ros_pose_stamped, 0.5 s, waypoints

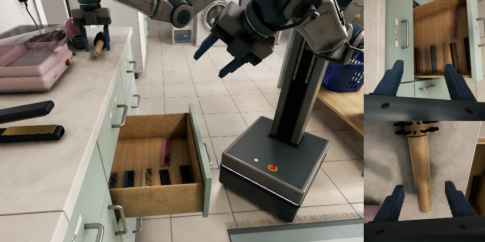R 720 -488 895, 6 7 -100, -77 64 0, 58. L 740 -13 958, -3 -69 -73, -50 64 -59, 58. Camera 1165 259 1142, -64 -53 -56, -64 77 0
right_pose: {position: {x: 0.7205, y: -0.4883, z: 0.8951}, orientation: {x: -0.425, y: 0.904, z: 0.019, w: 0.041}}
right_gripper: {position: 0.0580}
left_pose: {position: {x: 0.7401, y: -0.0132, z: 0.9584}, orientation: {x: 0.234, y: -0.899, z: 0.353, w: 0.107}}
left_gripper: {position: 0.0583}

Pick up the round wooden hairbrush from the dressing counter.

right_pose: {position: {x: 0.7218, y: -0.4881, z: 0.8850}, orientation: {x: -0.426, y: 0.904, z: 0.020, w: 0.040}}
left_pose: {position: {x: 0.7402, y: -0.0128, z: 0.9584}, orientation: {x: 0.234, y: -0.899, z: 0.353, w: 0.107}}
